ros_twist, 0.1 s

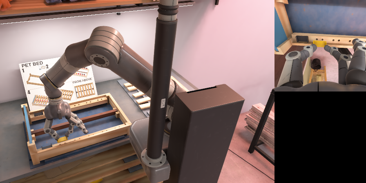R 323 449 120, -12 0 -99, 9 -100 -2, 23, tips 0 -24 175, 30 107 170, 0 23 177, -30 107 170. Base. Camera -590 444 919, 78 -32 -54, -36 -93 3

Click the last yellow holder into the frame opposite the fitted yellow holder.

twist: {linear: {x: 0.005, y: -0.003, z: -0.050}, angular: {x: 0.00, y: 0.00, z: 0.00}}
gripper: {position: 0.009}
thumb: {thumb_x: 0.000, thumb_y: 0.000, thumb_z: 0.000}
index: {index_x: 0.000, index_y: -0.029, index_z: 0.011}
middle: {middle_x: 0.000, middle_y: 0.000, middle_z: 0.000}
ring: {ring_x: 0.000, ring_y: -0.026, ring_z: 0.007}
cmd_vel: {linear: {x: 0.000, y: 0.000}, angular: {z: 0.00}}
